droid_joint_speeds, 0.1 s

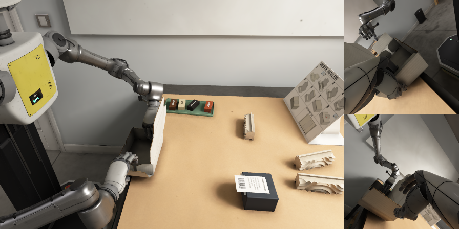R joints 8 51 -9 111 126 -57 -73, 506 -208 138, 18 70 -69, 7 69 72, 49, tips 13 18 134, 25 83 135, 7 83 136, -11 84 131. L joints 34 46 -47 112 78 -64 -49, 533 125 26, 13 -4 -99, 19 98 -2, 3, tips 17 -42 132, 22 -61 133, 6 -60 134, -11 -58 131. Torso joints 727. Base. Camera 737 -811 805, -9 82 -56, 100 9 -2

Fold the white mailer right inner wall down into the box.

[-0.01, 0.01, 0.02, -0.04, 0.02, -0.04, 0.02, 0.53, 0.000, 0.000, 0.000, 0.000, 0.000, 0.000, 0.000, 0.000, 0.000, 0.000, 0.000, 0.000, 0.00, 0.00, 0.00, -0.01, 0.00, 0.00, -0.01, 1.00, 0.000, 0.000, 0.000, 0.000, 0.000, 0.000, 0.000, 0.000, 0.000, 0.000, 0.000, 0.000, 0.001, 0.000, 0.000, 0.00]
